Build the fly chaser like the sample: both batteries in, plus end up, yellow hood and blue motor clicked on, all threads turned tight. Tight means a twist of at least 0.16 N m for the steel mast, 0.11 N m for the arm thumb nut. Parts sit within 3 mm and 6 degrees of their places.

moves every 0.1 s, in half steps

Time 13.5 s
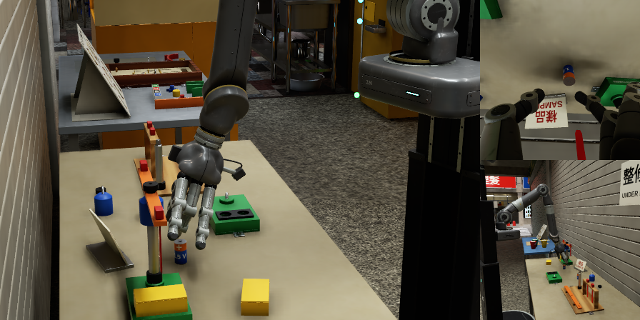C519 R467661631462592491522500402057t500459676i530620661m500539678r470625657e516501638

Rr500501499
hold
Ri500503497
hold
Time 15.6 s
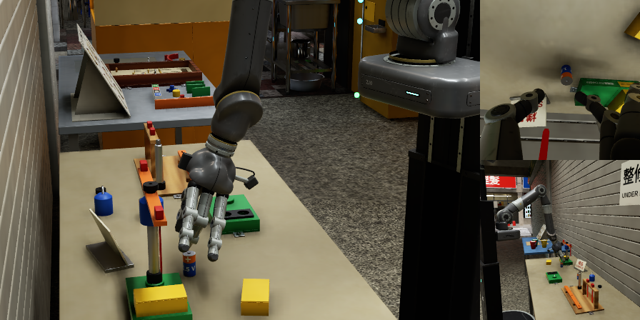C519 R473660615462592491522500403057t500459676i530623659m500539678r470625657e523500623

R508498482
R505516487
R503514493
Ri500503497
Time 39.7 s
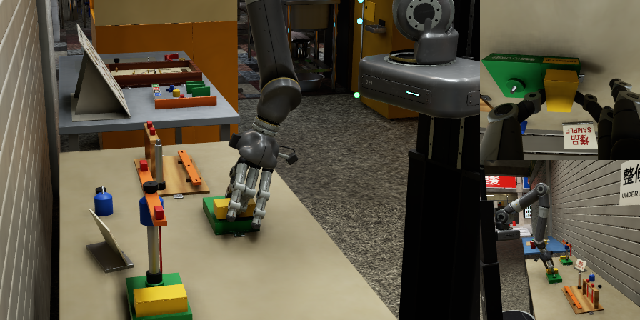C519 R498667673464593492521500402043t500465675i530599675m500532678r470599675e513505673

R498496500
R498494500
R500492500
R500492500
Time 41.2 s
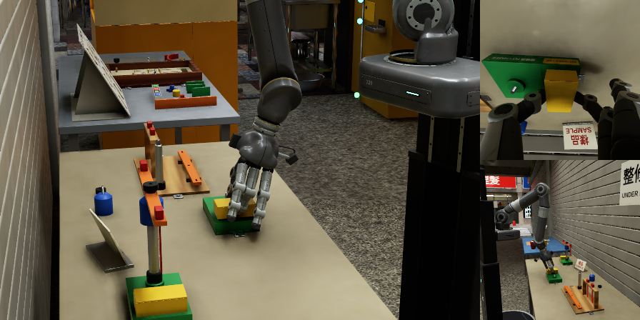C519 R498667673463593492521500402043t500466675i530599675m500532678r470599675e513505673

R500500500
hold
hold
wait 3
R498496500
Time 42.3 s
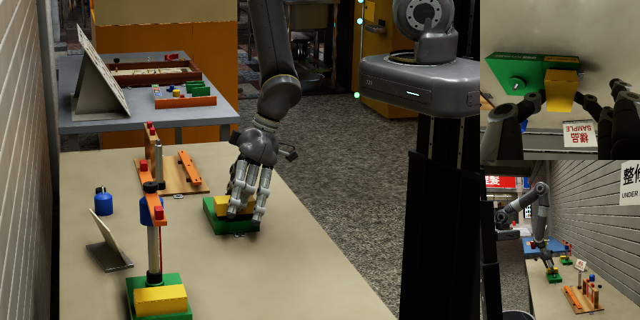C519 R498665673463593492521500402043t500466675i530599675m500532678r470599675e514503673

R500498500
hold
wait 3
R500502500
R500504500
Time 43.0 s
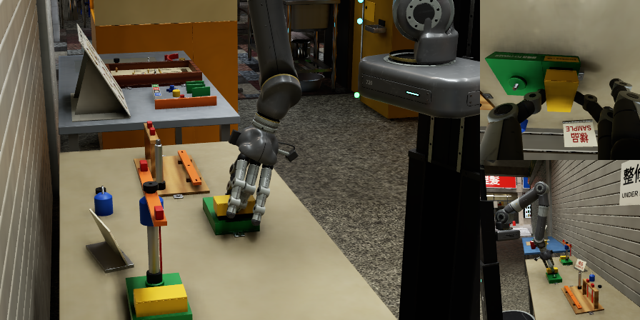C519 R498666673464593492521500402043t500466675i530599675m500532678r470599675e514503673

R500506500
R500510500
R500510500
R500506500
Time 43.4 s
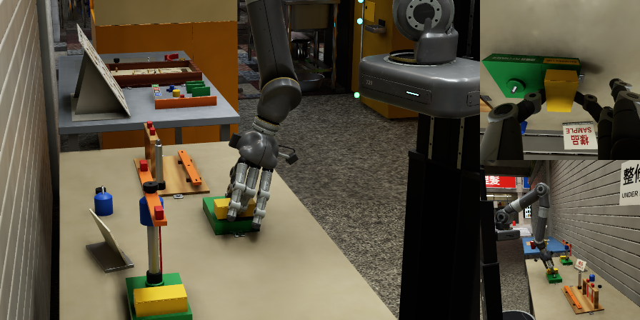C519 R498667673464593492521500402043t500466675i530599675m500532678r470599675e513505673

R500504500
hold
hold
hold
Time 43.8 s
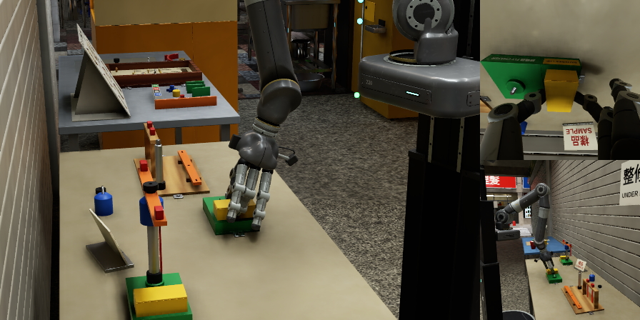C519 R498668673464593492521500402043t500466675i530599675m500532678r470599675e513506673

R500508498t500530489i500501499m500454478r500501499
R498516498t500532488m500452476
R498518498i500500499r500500499
R498522498500500500500t500532488i500498501m500452477r500498501
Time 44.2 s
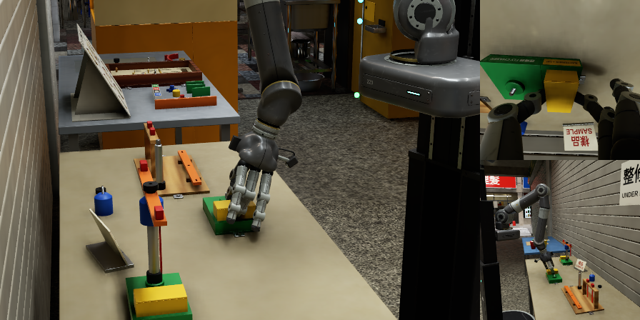C519 R497669673463592492521500402043t500466675i530599675m500532677r470599674e512507672

R496524499
R495526497i500496502m500452478r500496502
R495526497i500498501r500498501
R495524497
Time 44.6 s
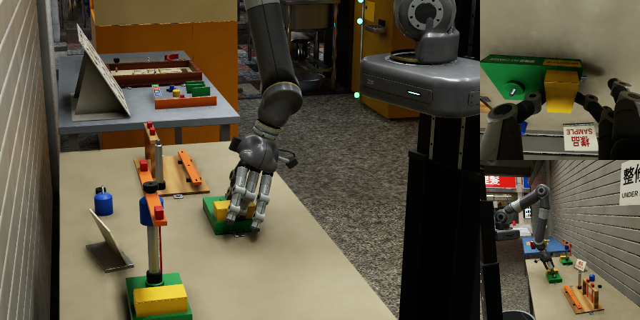C519 R497669673462592492521500402043t500467674i530596676m500533676r470596676e511508672

R497518497i500499500r500499500
R499510496
R500504498
R502498498
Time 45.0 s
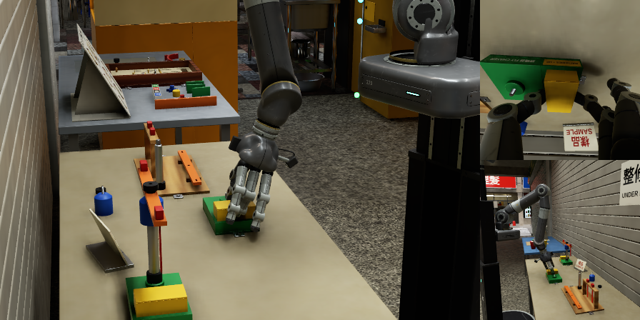C519 R497669673463593492521500402043t500466674i530595676m500532677r470595676e512507672

hold
hold
R500498498t500525492m500462486
R500496498t500509498m500486497
Rt500499500m500501500
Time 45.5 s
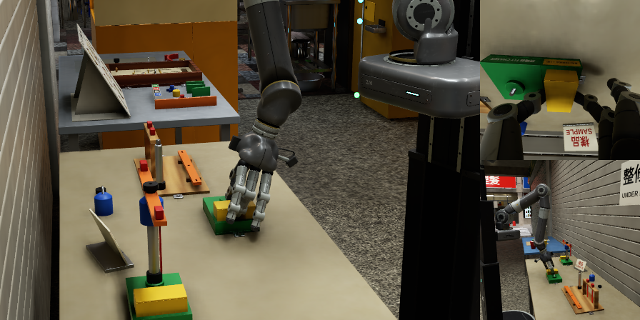C519 R498669673463593492521500402045t500465675i530595676m500533677r470595676e512507672

Rt500498500m500502500
Rt500497500m500503500
Rt500497500m500503500
Rt500492500i500514492m500507500r500514492
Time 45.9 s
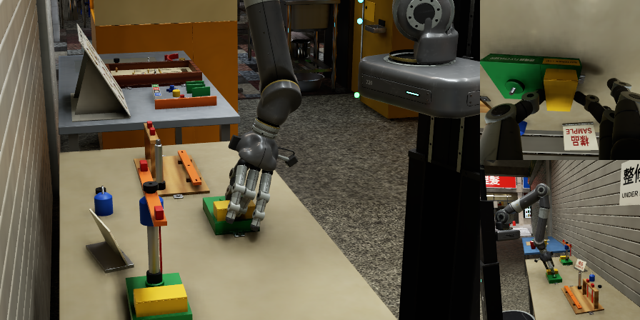C519 R497668673463593492521500402051t500461675i530595676m500536677r470595676e512506672

Rt500492500i500520489m500507500r500520489
Rt500494501i500522486r500522486
R502496502t500499501i500517488m500502501r500517488
R502480502i500511491r500511491
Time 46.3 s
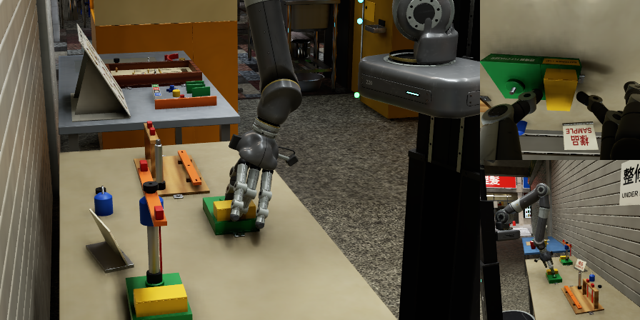C519 R498668673463593492521500402064t500455676i530619662m500542678r470619661e512506672

R497460505500498500500i500507494
R485440517503494497500i500504497r500504497
R472434533507488494500
R459446548509480492500
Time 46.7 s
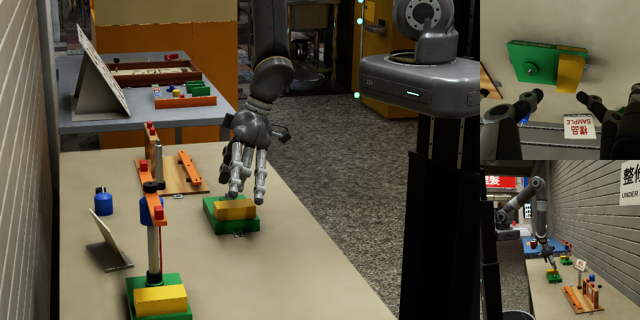C519 R493655678466594492528502404062t500456676i530625657m500542678r470625657e522493673

R451462560508476490500e552466569
R456476554509480492500e541484575
R470484539507486494500e530494563
R477490527505490495500e527502558
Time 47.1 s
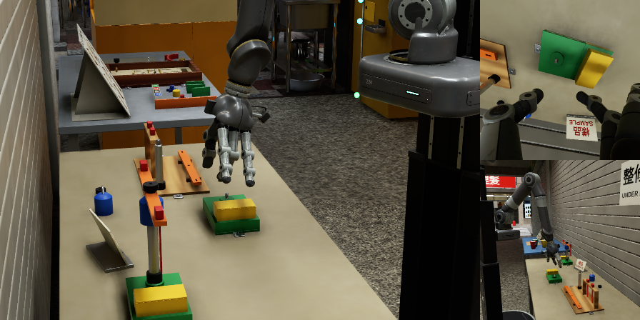C519 R485650688473596494542506409062t500456676i530625657m500542678r470625657e531488687

R477492527503490497500
R477492527503490497500
R476488532503490497500e541520587
R469484537505486495500e543528587
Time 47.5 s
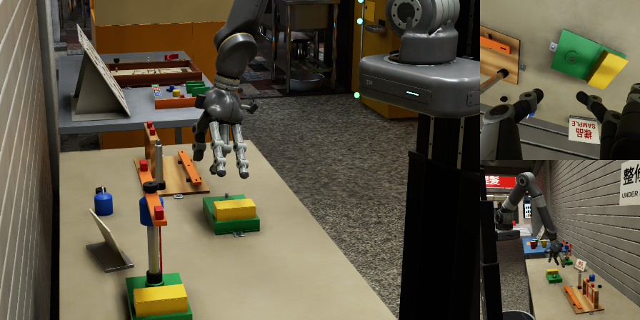C519 R480648695476597495549508413062t500456676i530625657m500542678r470625657e539491704

R463482545505482493500
R458482552507480492500
R450478562506476491500
R441474568508472488500
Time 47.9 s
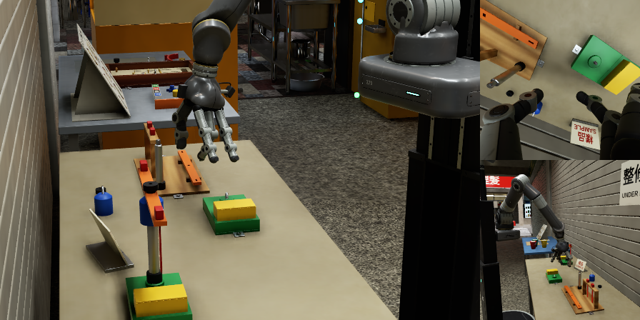C519 R470643708484599496564507423062t500456676i530625657m500542678r470625657e546500720

R439472577508470488500
R437474577508468488500
R436474575508468488500e476552520
R438476573506470489500
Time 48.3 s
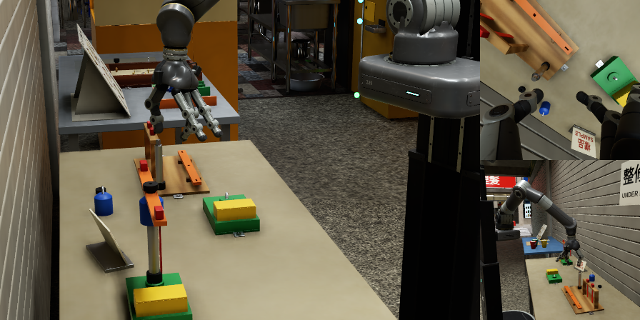C519 R456637725494600498581504441062t500456676i530624657m500542678r470625657e543510726

R447494569506474489500
R454512555504478491500
R470524533503486495500
R489528515504494499500
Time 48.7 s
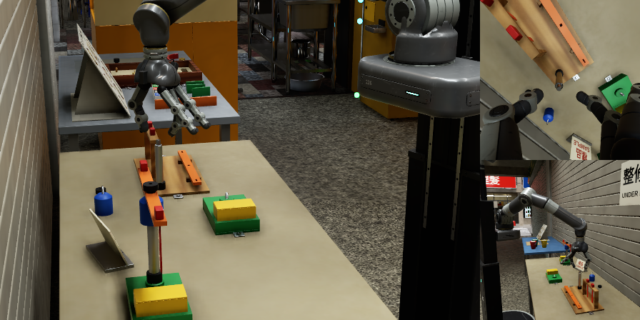C519 R448639734500600498588499453062t500456676i530624657m500542678r470625657e534522726

R499518504
hold
hold
R500516500t500504500m500496500
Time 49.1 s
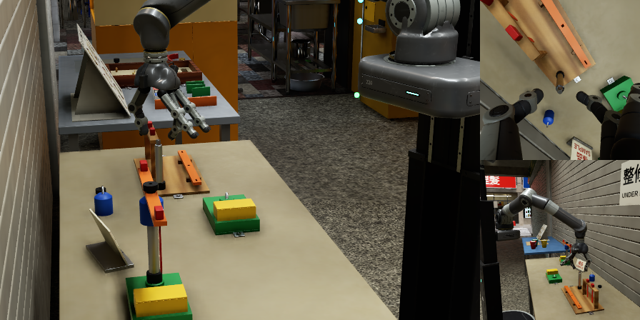C519 R448642735500600500589500454062t500456676i530624657m500542678r470625657e533523725

R500532500t500505500m500495500
R500542498t500505500m500495500
R500542498t500505500m500495500
R502536498t500505500m500494500
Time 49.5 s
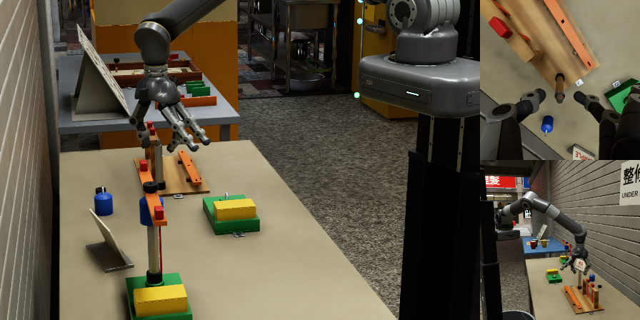C519 R448651735500600500589500453051t500461676i530624657m500536678r470625657e531528726

R500524500t500505500m500494500
R500512500t500506500m500494500
R500504500t500506500m500494500
Rt500506500m500494500
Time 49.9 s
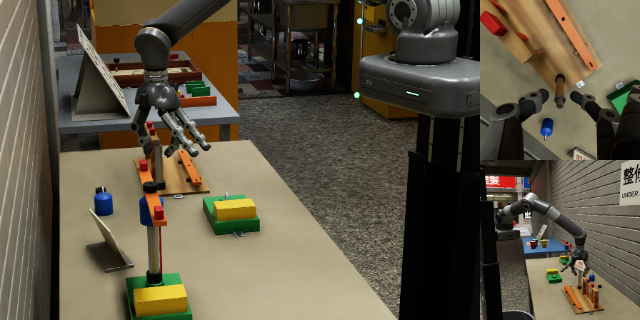C519 R448653735500600500589500454040t500467676i530624657m500530678r470625657e530530726

Rt500506500m500494500
Rt500506500m500494500
Rt500506500m500494500
Rt500506500m500494500
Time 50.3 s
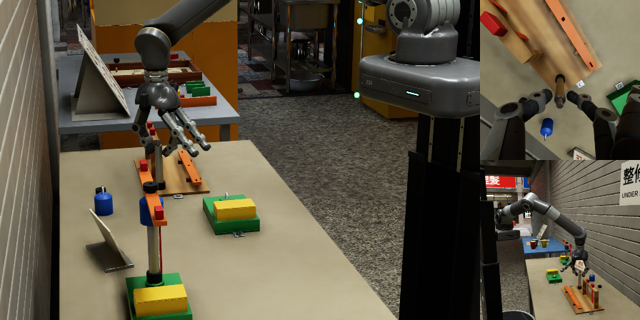C519 R448653735500600500589500454026t500473676i530624657m500523678r470625657e530530726

Rt500505500m500494500
Rt500505500m500494500
Rt500505500m500494500
Rt500503499m500496498
Rt500507497i500497502m500488495r500497502
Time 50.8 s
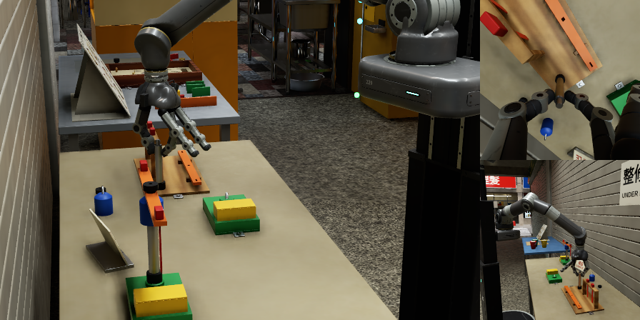C519 R448653735500600500589500454016t500478676i530624657m500518679r470625657e530530726

Rt500512495i500494505m500480491r500493506
Rt500514494i500492507m500478490r500492507
Rt500514494i500492506m500477490r500492506
Ri500492506r500492506
